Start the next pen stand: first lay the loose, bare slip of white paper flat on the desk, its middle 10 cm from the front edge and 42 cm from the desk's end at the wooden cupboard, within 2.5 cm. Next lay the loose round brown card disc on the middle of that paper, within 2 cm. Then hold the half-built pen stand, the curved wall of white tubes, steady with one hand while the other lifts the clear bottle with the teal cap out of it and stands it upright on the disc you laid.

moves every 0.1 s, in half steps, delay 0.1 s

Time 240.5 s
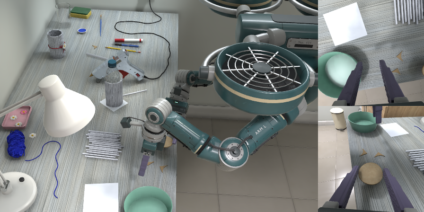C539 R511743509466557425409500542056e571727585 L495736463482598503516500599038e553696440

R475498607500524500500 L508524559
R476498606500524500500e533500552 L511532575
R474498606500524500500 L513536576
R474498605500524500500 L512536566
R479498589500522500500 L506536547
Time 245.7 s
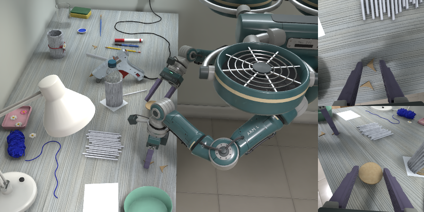C539 R501743548445557439426500567056e583724607 L498752484483598503516500599038e552705449

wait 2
L500502500
L500506500499500497500
L500510500
L499512502500500500500
L500512500
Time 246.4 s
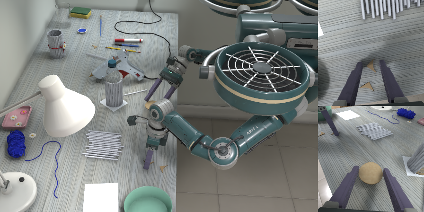C539 R501742548445557439426500567056e583724607 L498753484483599503516500599038e552705450

L500500500
hold
hold
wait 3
L500500500500500500497
L500500500500500500496
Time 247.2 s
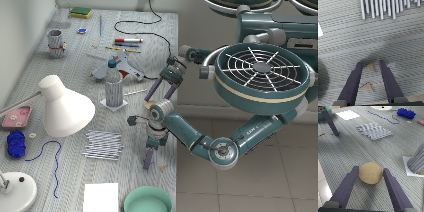C539 R501743548445557439426500567056e583724607 L498753484483599503516500599038e552706450

hold
hold
L500500500500500500497
hold
L500500500500500500497
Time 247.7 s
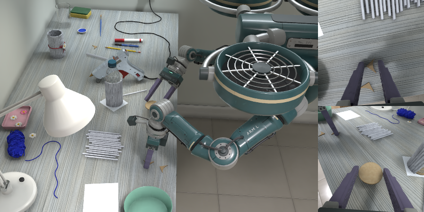C539 R501743548445557439426500567056e583724607 L498753484483599503516500599028e552705450

hold
L500500500500500500497
hold
L500500500500500500497
hold
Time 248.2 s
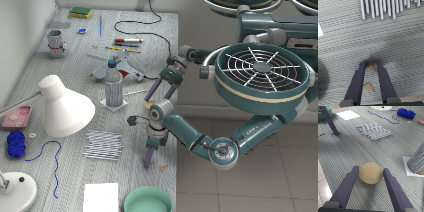C539 R501743548445557439426500567056e583724607 L498753484483599503516500599022e552705450

L500500500500500500497
hold
hold
L500500500500500500496
L500500500500500500509
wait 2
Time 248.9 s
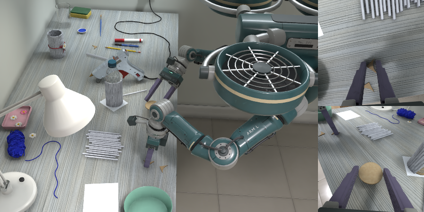C539 R501743548445557439426500567056e583724607 L498753484483599503516500599021e552705450

hold
hold
L515500506
L528500511
L536500513
L538500514
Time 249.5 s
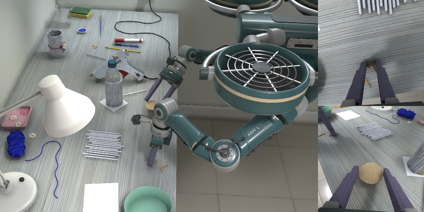C539 R502743548445557439426500567056e583724607 L503753486483598503516500599021e553707448

L532500513
L523502508501500498510
L513500505501500498507
hold
hold
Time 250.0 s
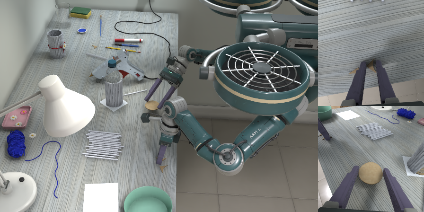C539 R501743548445557439426500567056e583724607 L508753488483599503516500599022e555708447

hold
hold
hold
hold
L497482501502504505500
L492462498502506513512
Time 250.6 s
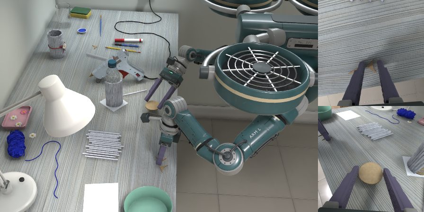C539 R501743548445557439426500567056e583724607 L508751488481598504517499598028e555708446

L480448487506510519500
L466446475510514524500
L447462455511516526500
L432480442511518526500
L422492434510518528500
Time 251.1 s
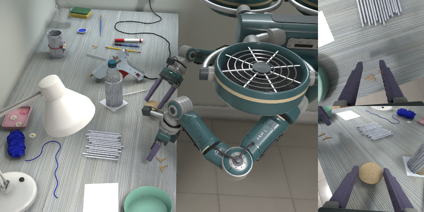C539 R501743548445557439426500567056e583724607 L495741477461590516532497595040e560703437

L419498431510516528500
L419500431510516528500
L420500429510516528500
L424498431510514528500
L428502435508512527500
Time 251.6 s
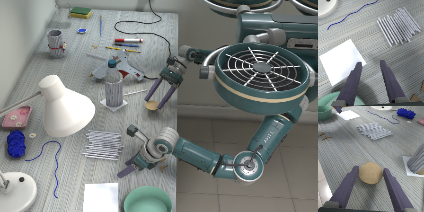C539 R501743548445557439426500567056e583724607 L474740459443576531546498589040e563702433

L439512448506510522500
L456524464505508516500
L471536477503506511500
L484542487
L491538495501500503500
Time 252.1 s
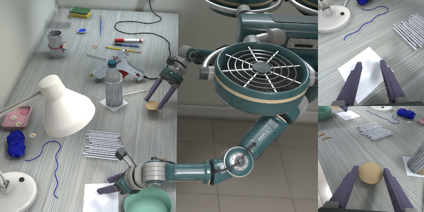C539 R501743548445557439426500567056e583724607 L465748451437568538551500586040e557703440

L496532498
L500520500
hold
hold
hold
L500502500
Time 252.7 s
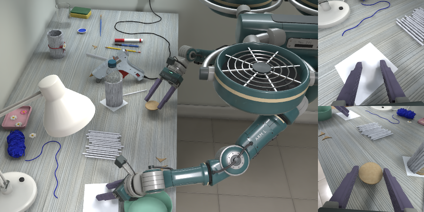C539 R501743548445557439426500567056e583724607 L465751451437568538551500586040e556704442

L500506500
L500506500
L500504500
L507506508500502500500
L518506526
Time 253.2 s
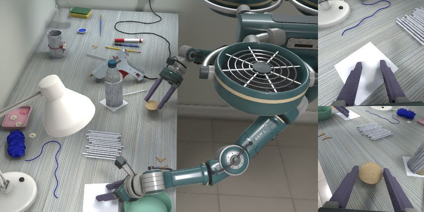C539 R501742548445557439426500567056e583724607 L465752452437567538552500586040e556704442

L530506541498504499500
L537506552499506497500
L543506555501506498500
L545506555501508498500
L550506550500510500500
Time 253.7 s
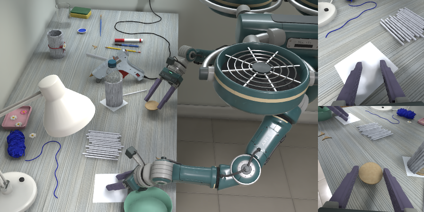C539 R501743548445557439426500567056e583724607 L474752464438568541555500583040e566709436

L555506546498512499500
L559506537499516497500
L558506523501522498500
L548506522501526498500
L530506537499524497500
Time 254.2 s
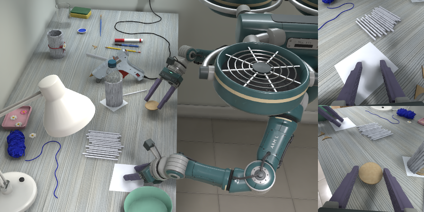C539 R501743548445557439426500567056e583724607 L487752472445567550568501574040e574708430

L519506554499518497500
L516504566499512497500
L517504569498508499500
L514504569500506500500
L515504568
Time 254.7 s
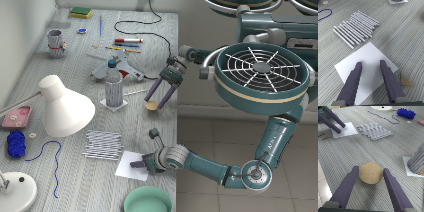C539 R501743548445557439426500567056e583724607 L491752488451568555575501566040e571711433

L518504567
L518504567498502499500
L518504567
L521504566500502500500
L523504565
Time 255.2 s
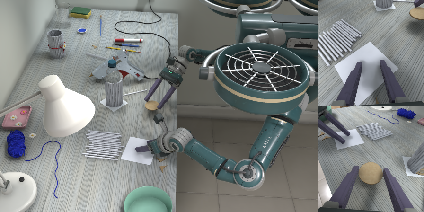C539 R501743548445557439426500567056e583724607 L495752505452568555576501565040e569715439

L524504564501502498500
L525504562
L525504555498502499500
L522504539
L516504525
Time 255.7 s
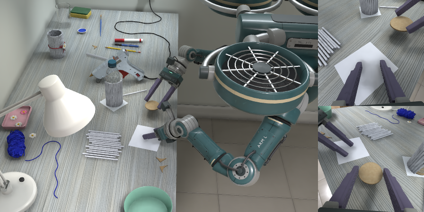C539 R501743548445557439426500567056e583724607 L501752520452568556577501564040e567720447

hold
hold
hold
L502484501
L501462498500502500516
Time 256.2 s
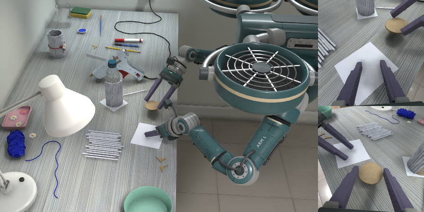C539 R501743548445557439426500567056e583724607 L502751521453568556577500564040e567720447

L493438487504504502500
L488424473505504503500
L480420457509508505500
R499500497 L475424445511512506500
R499500481500498500500 L470426438511512508500
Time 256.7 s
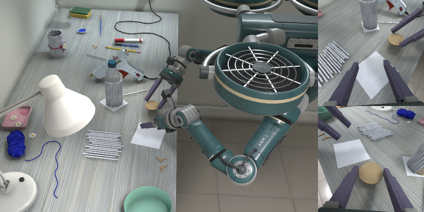C539 R501742548445557439426500567056e583724607 L498732512454563563581499559056e564711439

R496502461500494500500 L471430436511512508500
R493502437500490500500 L475440445512510507500
R493502421500488500500 L478450456511510506500
R493502414500488500500 L485464469
R492504416500488500500 L491476479503504504500
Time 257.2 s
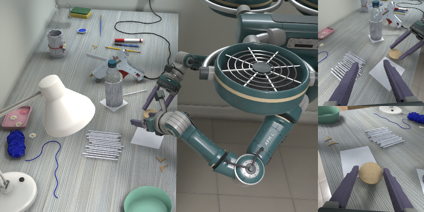C539 R500743529451557434420500560056e575726597 L491716498457554572586499551056e564704434

R494510428500488500500 L495490488
R496516445500490500500
R498524467
R499528481
R500530491500498500500
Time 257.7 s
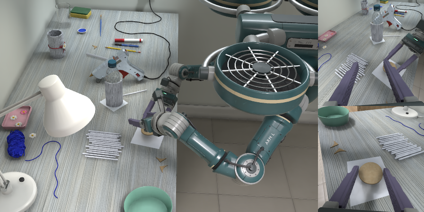C539 R499748518455557431416500555056e571726588 L491715497457553573586500551056e564704433

R500526496
R500514500
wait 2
R500500500
R500500500500500500510
R500500500500500500509
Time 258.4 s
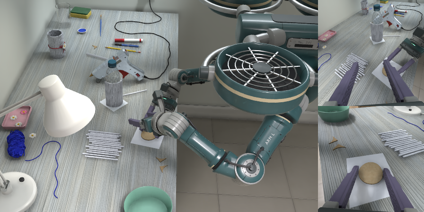C539 R499751517456557431416500554056e571727588 L491715497457553573586500551056e564704433

hold
hold
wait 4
R500498500
R503484504
R503464511499502502460
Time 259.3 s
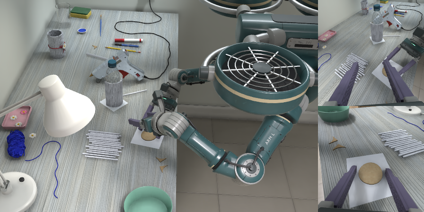C539 R499750517456557431416500554065e571727588 L491715497457553573586500551056e564704433

R502446526498506504460
R497438544497512505460
R485442560492518510460e520502527
R477452572489524512462 L500500504
R472462576489528512500 L495496518502498501500
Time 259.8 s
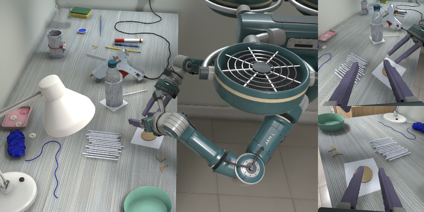C539 R496735531443550435424498565025e575727595 L491715498457553573586500551056e564704433

R471464578488530514500 L487492536504498502500
R470464579488530514500 L478490556507496504500
R473466579488528514500 L473488574509496505500
R473464579490528515500 L469484586508494507500
R475466575491528513500 L469482590508494507500
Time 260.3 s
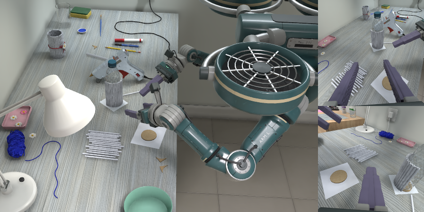C539 R490727550424537447442498582000e583728601 L486713511454548574585500553056e557706443

R478472565492524511500 L468482592508494507500
R483478552492520510500 L467482594511494506500
R488482539494514506500 L467482594511494506500
R493488526496510503500 L466482591510494508500
R495494513 L466482591510492508500
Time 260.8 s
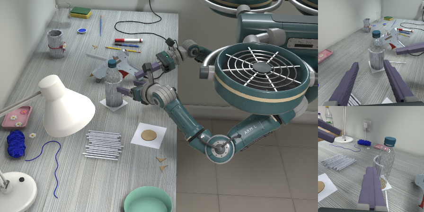C539 R485720564412527460458500591000e586728601 L477708537447540575582500557056e547706461

R498500504499502502500 L469484586508492507500
L473486574506494506500
L478488561507496504500
L483492543505496503500
L489496528
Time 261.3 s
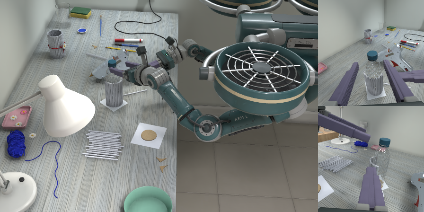C539 R484720565412526461460500592000e586729601 L469704558442532575579500561056e543703478

L495498513
L498500504502500501500
hold
hold
R480500491 L489508512500500500492
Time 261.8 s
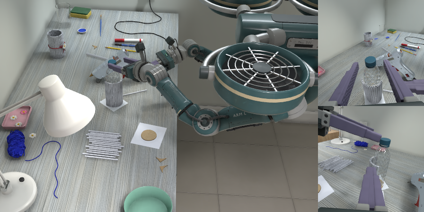C539 R484720565412526461460500592000e586729601 L469704560441531575579500562056e543703480

R460502482 L477518526
R448504478 L467522535
R450508479 L468522537
R461512483 L474520531
R478516490 L481514522499498502500
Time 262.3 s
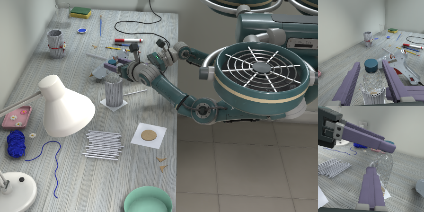C539 R473721560412526461460500591000e576727595 L462709568442531575579499561048e542695492

R491512495 L490508510
hold
hold
R500500500 L500500500500500500478
hold
